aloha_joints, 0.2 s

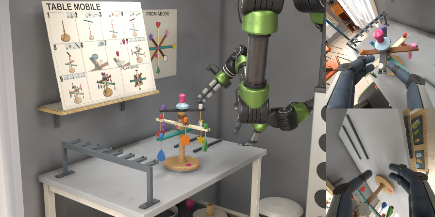R joints -66 -40 112 -88 -73 -61, 327 -140 870, 70 3 -72, -70 26 -67, 37, tips 0 -28 145, 12 27 147, -12 26 147. L joints -56 7 113 -38 -95 152, 433 -8 1042, 36 68 -64, 64 -68 -36, 26, tips 0 22 146, 12 -21 147, -12 -21 147. Torso joints 697. Base. Camera -534 1478 1405, 60 -77 -22, -79 -62 0
[-0.971, 0.128, 1.969, -0.663, -1.654, 2.652, 0.21, 0.000, 0.022, 0.146, 0.012, -0.021, 0.147, -0.012, -0.021, 0.147, -1.156, -0.697, 1.947, -1.539, -1.277, -1.065, 0.29, 0.000, -0.028, 0.145, 0.012, 0.027, 0.147, -0.012, 0.026, 0.147, 0.697, 0.000, 0.000, 0.000]

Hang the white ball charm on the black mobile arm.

[-1.068, 0.186, 1.952, -0.709, -1.739, 2.689, 0.21, 0.000, 0.022, 0.146, 0.012, -0.021, 0.147, -0.012, -0.021, 0.147, -1.156, -0.697, 1.948, -1.539, -1.277, -1.065, 0.29, 0.000, -0.028, 0.145, 0.012, 0.027, 0.147, -0.012, 0.026, 0.147, 0.697, 0.000, 0.000, 0.000]
